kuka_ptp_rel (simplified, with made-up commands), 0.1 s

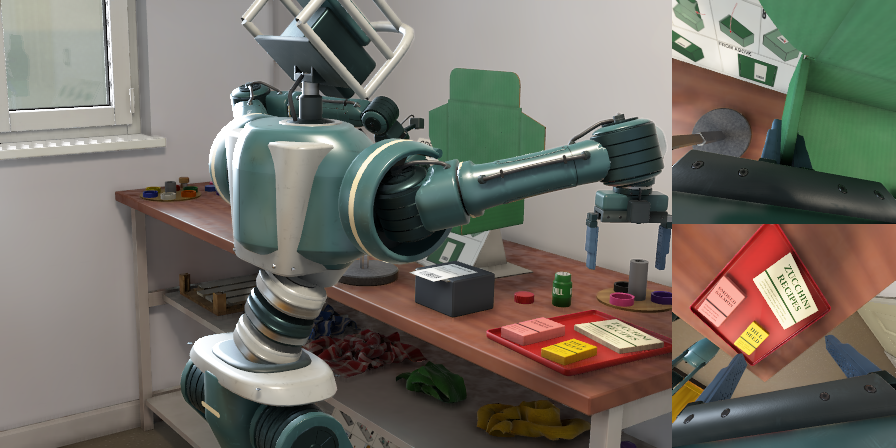R joints 114 46 -113 90 107 -86 -20, 500 -266 165, -2 0 -100, 86 -51 -2, 110. L joints 119 62 -107 129 77 -75 68, 447 228 201, 51 -1 -86, -1 -100 1, 9. Torso joints 395. Base. Camera -773 -1261 577, 55 81 -22, 83 -56 1

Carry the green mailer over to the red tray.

R: PTP_REL {A1 -2.76, A2 -2.63, A3 -0.07, A4 -3.43, A5 -0.64, A6 1.90, A7 -6.49}
L: PTP_REL {A1 -1.77, A2 -0.14, A3 -1.01, A4 0.43, A5 -2.63, A6 1.19, A7 1.32}
L: GRIP(0.2)
